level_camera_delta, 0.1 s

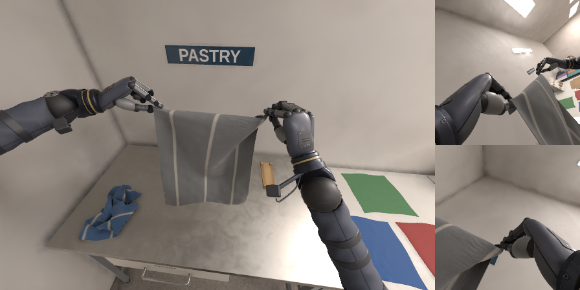R 138 221 394, -32 9 95, -3 -100 8, 0, tips 13 48 123, 23 49 125, 4 49 125, -13 47 122, -27 49 109. L -167 219 428, 78 57 26, -55 82 -18, 0, tips 15 -38 126, 17 -51 126, 6 -45 62, -10 -43 56, -22 -42 51. Base. Head 6 40. Camera 1650, 0 64 77, 100 0 0

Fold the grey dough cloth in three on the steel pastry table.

R500500500t506524488i496483493m501492496r500501500l500500500 L500500500t504466484i506531483m500500500r500500500l500500500 B500500500
